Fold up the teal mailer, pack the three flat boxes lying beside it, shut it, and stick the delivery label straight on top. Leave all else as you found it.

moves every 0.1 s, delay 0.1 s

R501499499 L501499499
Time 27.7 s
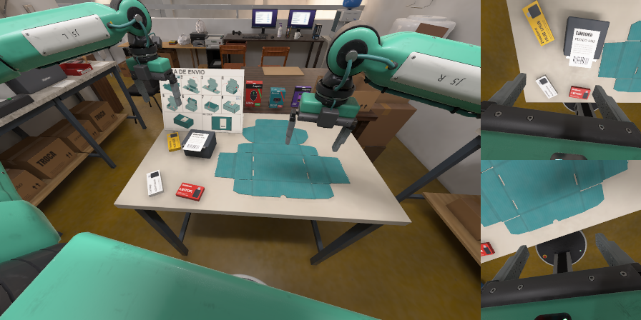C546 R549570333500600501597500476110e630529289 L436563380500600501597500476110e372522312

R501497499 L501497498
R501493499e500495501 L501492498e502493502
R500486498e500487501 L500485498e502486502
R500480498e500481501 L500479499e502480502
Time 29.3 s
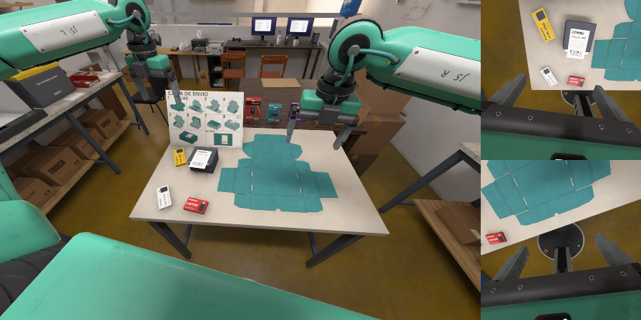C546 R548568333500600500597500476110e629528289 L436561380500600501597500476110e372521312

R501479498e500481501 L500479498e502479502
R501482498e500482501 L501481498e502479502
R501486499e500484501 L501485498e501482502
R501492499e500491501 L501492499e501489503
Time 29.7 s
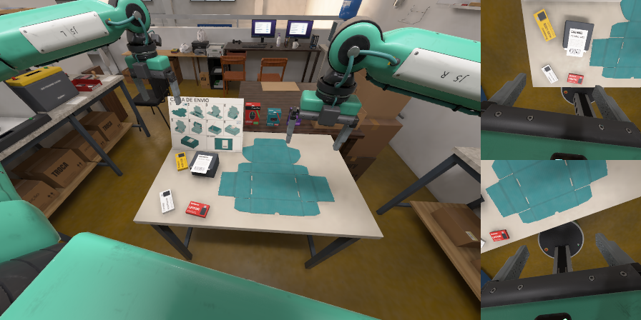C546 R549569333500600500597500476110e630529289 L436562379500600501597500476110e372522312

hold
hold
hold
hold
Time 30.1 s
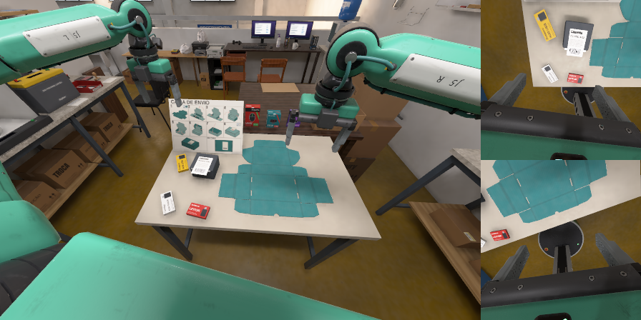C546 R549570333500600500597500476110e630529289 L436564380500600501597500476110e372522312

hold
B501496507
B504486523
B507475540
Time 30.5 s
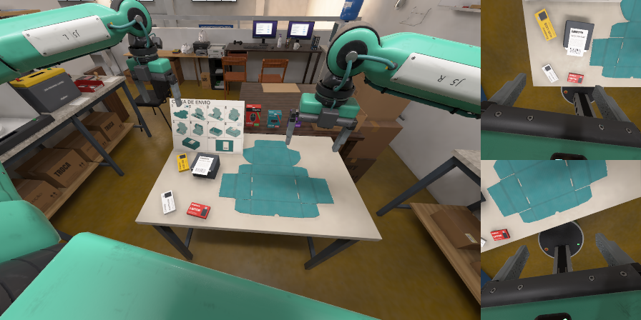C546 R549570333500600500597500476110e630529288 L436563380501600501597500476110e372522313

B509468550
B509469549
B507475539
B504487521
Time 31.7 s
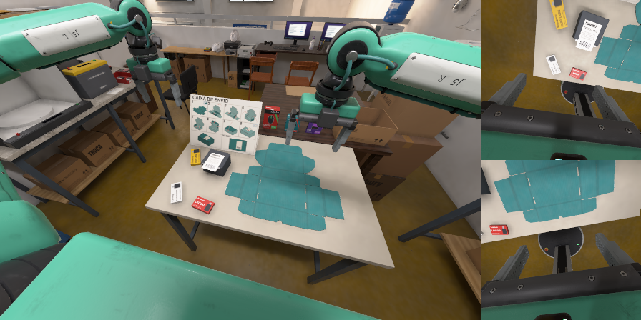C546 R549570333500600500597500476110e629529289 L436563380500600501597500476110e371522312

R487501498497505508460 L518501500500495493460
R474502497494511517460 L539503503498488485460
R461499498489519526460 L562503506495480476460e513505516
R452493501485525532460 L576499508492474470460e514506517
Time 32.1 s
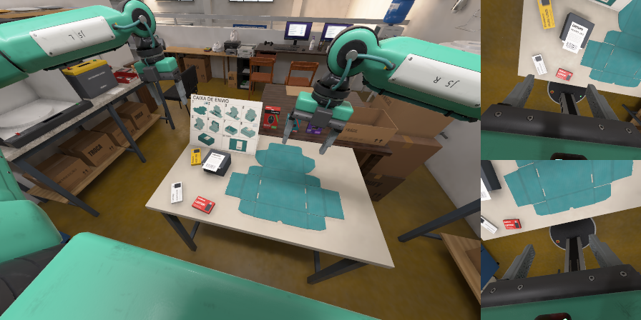C546 R541571333484599496593513466079e630532290 L446564381515599499598485487074e373523314

R449485506481529535460 L581493509488470467460e515508518
R451477511478531536460 L579487510484467466460e515511518
R457470519476532535470 L573481513480466467473e515513518
R465465526474533533500 L567478517477466468500e516511517
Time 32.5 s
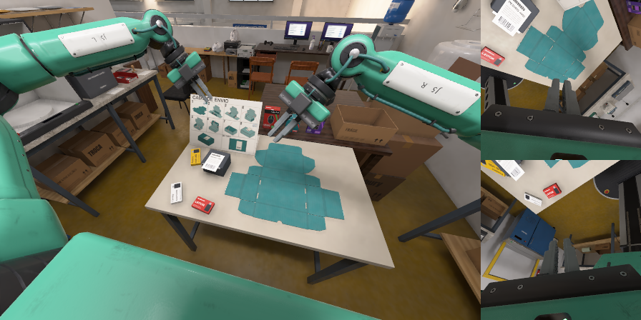C546 R520564336436576487557535426000e630544292 L478561385558582498577446534000e379525321

R475463535473533532500 L560476523474465469500e516510516
R485464541472533532500 L552476526472466470500e516511516
R495465548471533531500 L544476531470466471500e516510515
R504468553470532530500 L537478534469467471500e517507514
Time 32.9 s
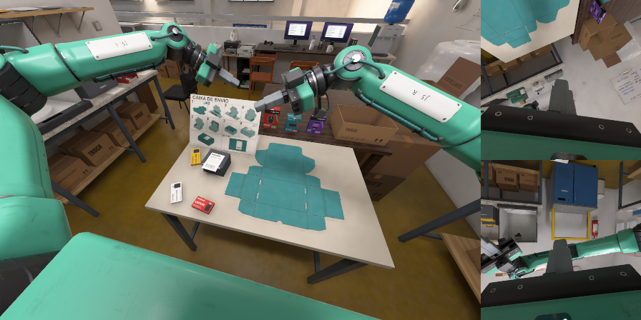C546 R511550352407537503502514401000e631553293 L502552395586551508524447582000e385529327

R513474556469531529500 L528483537468467472500
R522480559469531529500 L521487540467468473500
R531488560469531529500 L514493542466469474500
R539495560469531528500 L508500543465469474500
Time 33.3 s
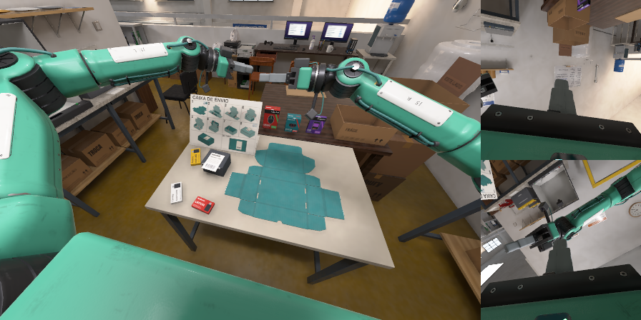C546 R519540379409503541462456418000e633557291 L513546414591523535464501593000e393531332

R546504558469531528500 L502507542465468474500
R551512555469530528500 L498513539465468474500
R555522549468529529500 L497521533464471475500
R557530543468528529500 L498529528462473474500
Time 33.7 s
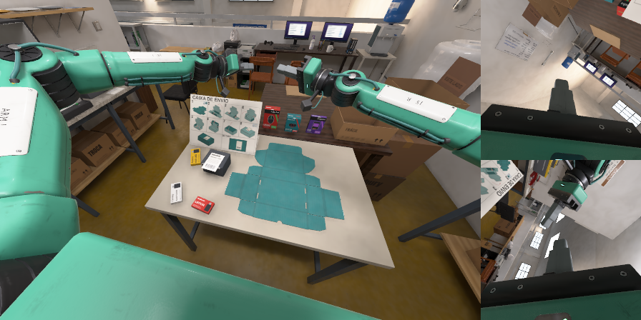C546 R536543400430497571462417459000e634550289 L513550429579516559442553562000e399528335

R558539536468527529500 L497536523462473474500
R559545530468527529500 L497541518462473475500
R559551523469528529500 L495545513463473476500e528500510
R558555515469529528500e491483504 L494548507463472477500e527502510
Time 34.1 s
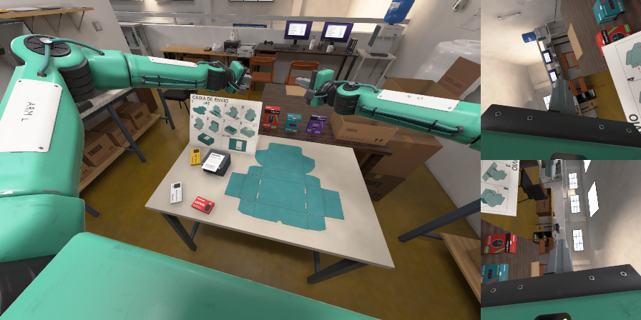C546 R563562416464514592503401516000e633538288 L512568439559530575462592493000e411526339

R554560506470529527500e490485506 L493552501464471478500e526505509
R551560500471528525500 L494552497466471480500e521514510
R543555494475525521500 L495548493471474484500e516521510
R533543491480521517500 L496540491476478488500
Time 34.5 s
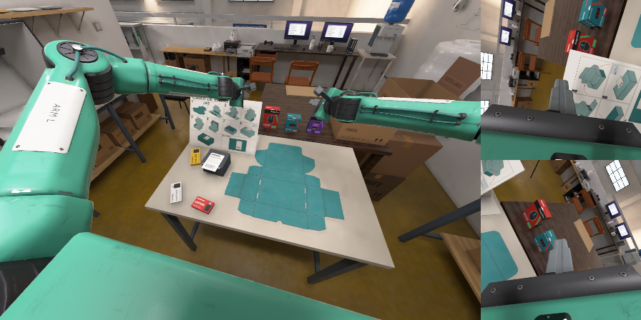C546 R582584418488540591543420541000e631533289 L510587440542550576499584445000e416529342

R517525492488513510500 L497522493486487493500
R507508495
R500500497 L499499497
hold
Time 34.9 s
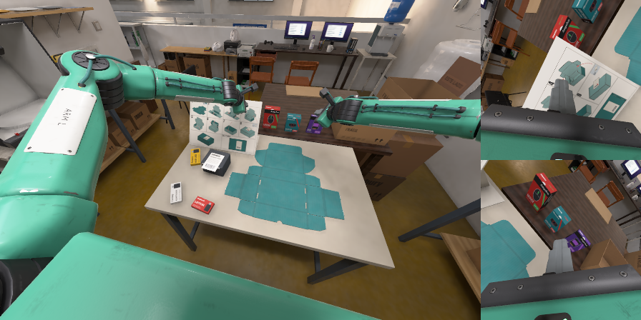C546 R588593415496551586559432543000e629531290 L509595438536559572515573433000e419533343

hold
hold
hold
R499499498 L500498498
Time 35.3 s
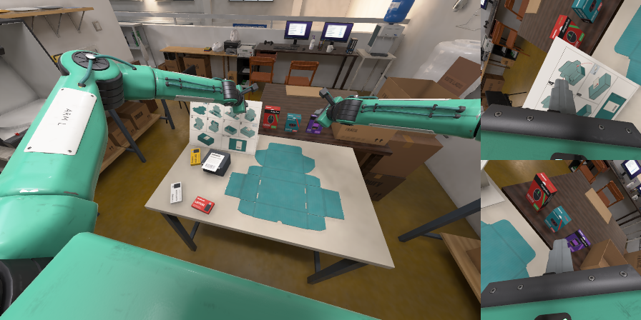C546 R588593416496551586559432543000e629531290 L509595438536559572515573433000e419533343

hold
hold
hold
R503507493496504502500e500505502 L499507493496495499500
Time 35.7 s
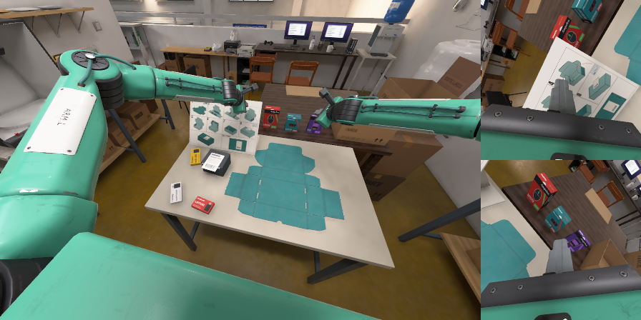C546 R588593416496551586559432543000e629531290 L509595438536559572515573433000e419533344

R507516486492509504500e503510501 L498515486492490498500
R511525478488514507500 L499523479488484498500
R513531473485517509500 L499528475485480497500
R514536470483520510500 L499533471482477496500
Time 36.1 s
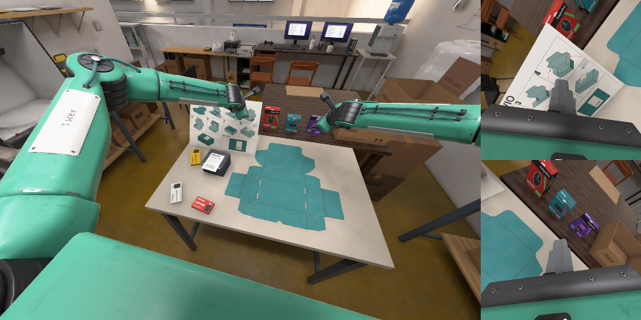C546 R592601409504562579570442542000e631533289 L508603432525568569529563428000e420534344

R514539468482521511500 L497536469481476496500e520511506
R513539467481522511500 L498536468480475496500e520511505
R514538467481522511500 L499536467480475496500
R513538467481522511500e498513505 L499536467480476496500
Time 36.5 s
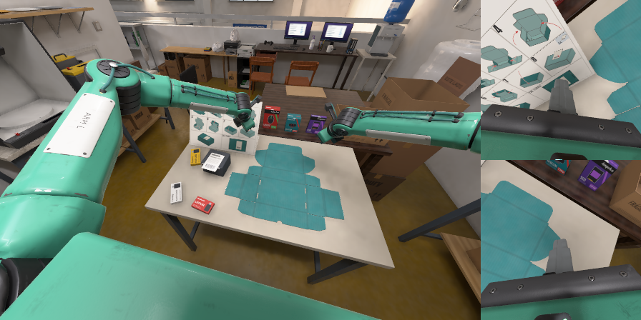C546 R598618397513581557589465529000e631536289 L508618419508584553558540429000e426538346

R513538466481522511500e499514504 L499535467481476496500
R512537466481521511500e500518504 L499534467481476496500
R512536467481521511500 L500534467481475496500
R510534469481522512500 L501532468480475496500
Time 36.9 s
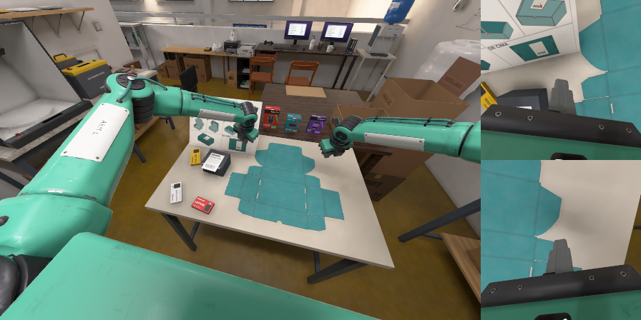C546 R603634383512595529599486506000e632541290 L508633406499596529582517446000e431546348

R508532471482521511500 L501530471481476496500
R507533475485517509500 L500530476484480497500e509525501
R505533480489513506500 L500532480488485497500e509525501
R504534487494507503500e494523506 L500534486494492498500e508524500
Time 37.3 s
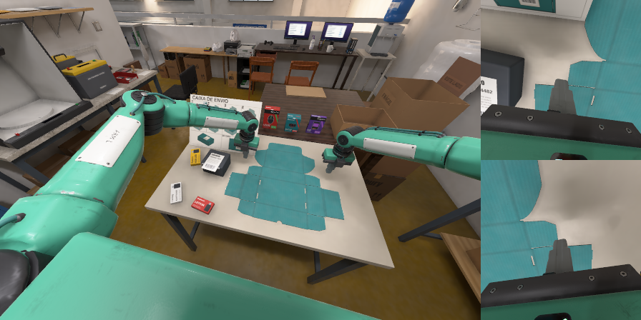C546 R607649372502600504598499480000e633551290 L508647395499600504596502472000e434556348

R502532492e493520507 L500534491
R500519496500500500500 L499521495
R500507498
L499499499500500500500
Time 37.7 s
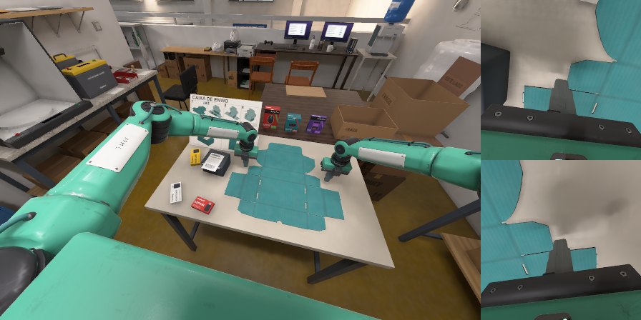C546 R608660369500600500597500476000e632558291 L509658392500600500597500477000e435563348

hold
L499499499
hold
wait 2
L498498499
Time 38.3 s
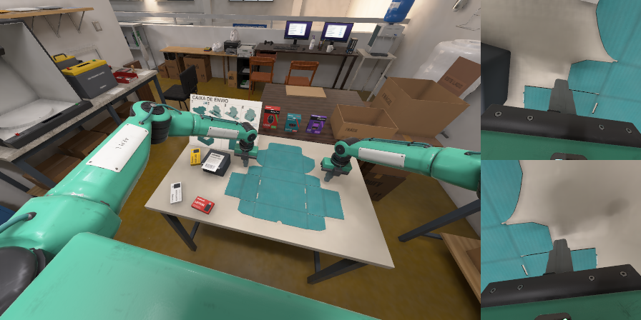C546 R608660370500600500597500476000e632558291 L509658392500600500597500477000e436563348

hold
hold
hold
R499505499 L500506499
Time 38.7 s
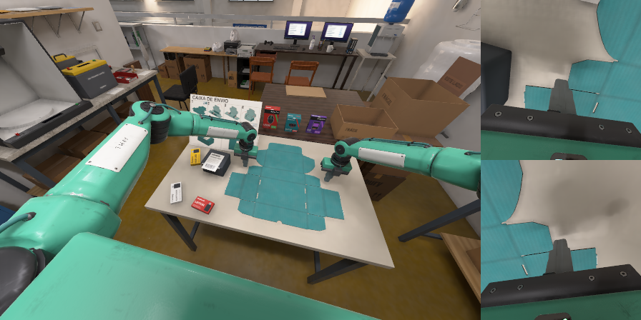C546 R608660370500600500597500476000e632558291 L508658392500600500597500477000e435563348

R498511499 L500512499
R498514499 L499515499
R498511500 L499512500
R499508499 L499509499
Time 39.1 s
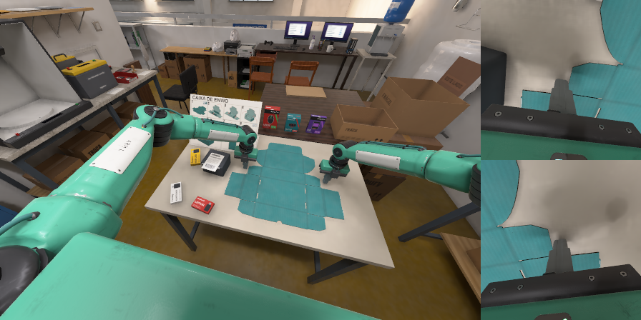C546 R608664370500600500597500476000e631561292 L508663393500600500597500477000e436566348

R499505499 L500506499
R499505499 L500504499
R498505499 L500504498
L500503499
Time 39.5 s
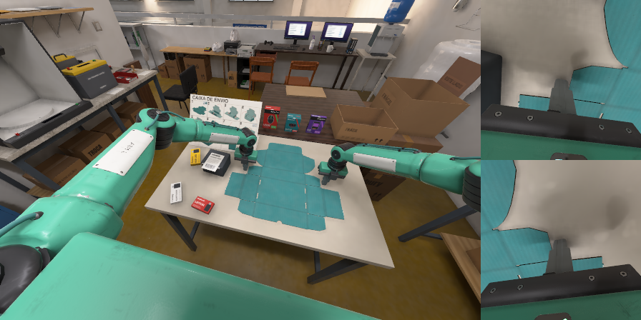C546 R607667370500600500597500476000e630563293 L508666393500600500597500477000e437569348

hold
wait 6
L499502499
L499504499
hold
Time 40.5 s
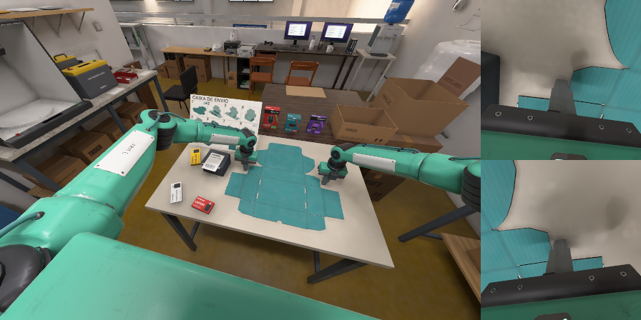C546 R608667370500600500597500476000e630564293 L509666393500600500597500477000e438570348

hold
R496501499 L502503499
R493500499 L504503498
L506502497
R497500500 L508502497
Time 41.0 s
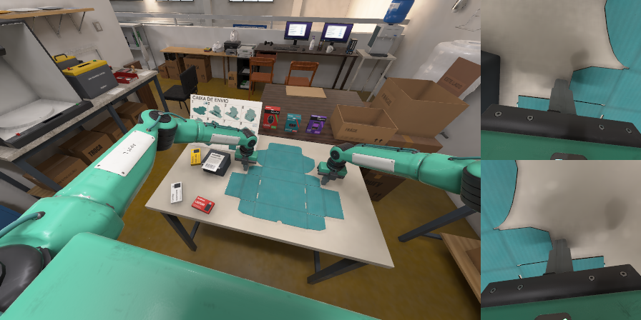C546 R607667370501600500597500476000e630564294 L509666393499600500597501477000e439570348

L509501496
L509500496
L508498496e508500500
L507495497499501498500e505498500
